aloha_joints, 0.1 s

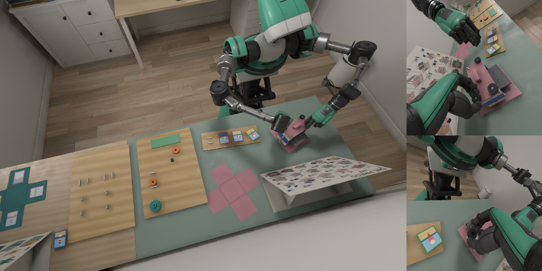R joints 107 35 -76 70 127 -107 -84, 517 -134 154, 0 0 -100, -66 75 0, 17, tips 15 30 124, 24 62 125, 6 63 125, -11 43 56, -22 42 51. L joints 115 44 -92 95 112 -62 -21, 540 64 122, 0 2 -100, -34 94 2, 17, tips 16 -31 124, 24 -63 125, 6 -63 125, -10 -43 56, -22 -42 51. Torso joints 175. Base. Camera 887 -566 1021, -43 8 -90, 25 97 -4
[2.012, 0.767, -1.599, 1.666, 1.952, -1.087, -0.358, 0.18, 0.016, -0.031, 0.124, 0.024, -0.063, 0.125, 0.006, -0.063, 0.125, -0.010, -0.043, 0.056, -0.022, -0.042, 0.051, 1.873, 0.604, -1.335, 1.225, 2.223, -1.861, -1.467, 0.18, 0.015, 0.030, 0.124, 0.024, 0.062, 0.125, 0.006, 0.063, 0.125, -0.011, 0.043, 0.056, -0.022, 0.042, 0.051, 0.175, 0.000, 0.000, 0.000]

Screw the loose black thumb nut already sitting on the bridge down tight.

[1.905, 0.640, -1.477, 1.418, 2.146, -1.347, -0.920, 0.03, 0.013, -0.044, 0.120, 0.023, -0.056, 0.123, 0.006, -0.056, 0.122, -0.011, -0.043, 0.056, -0.022, -0.042, 0.051, 1.872, 0.603, -1.336, 1.223, 2.222, -1.862, -1.468, 0.02, 0.017, 0.048, 0.119, 0.023, 0.055, 0.122, 0.006, 0.055, 0.121, -0.011, 0.043, 0.056, -0.021, 0.041, 0.052, 0.175, 0.000, 0.000, 0.001]
